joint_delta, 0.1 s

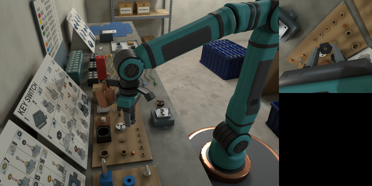R joints 6 -6 114 0 72 37, 577 -53 83, 0 0 -100, 68 73 1, 40. Camera 791 529 596, -34 -77 -54, -91 41 -1

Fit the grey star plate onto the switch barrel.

R522443542495515595461
